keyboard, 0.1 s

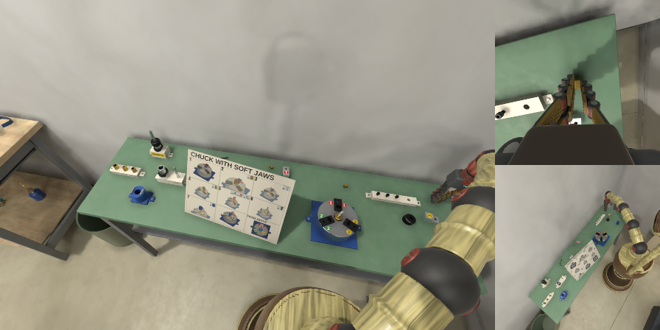R 840 892 460, 0 100 0, 93 0 -37, 12. Base. Camera 922, 0 81 59, 100 0 0

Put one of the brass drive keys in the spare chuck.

> r3 x11
